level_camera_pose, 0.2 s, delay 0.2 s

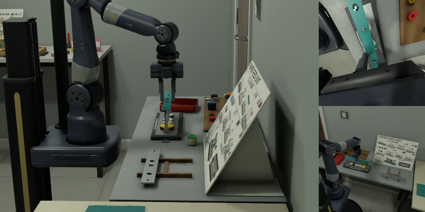R 19 460 1779, 0 100 -1, 100 0 -7, 27. Base. Camera 570, -1 27 96, 100 2 0
R505615695500600499600500493027 B500500500

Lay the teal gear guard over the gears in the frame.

R505618695500600499600500493000
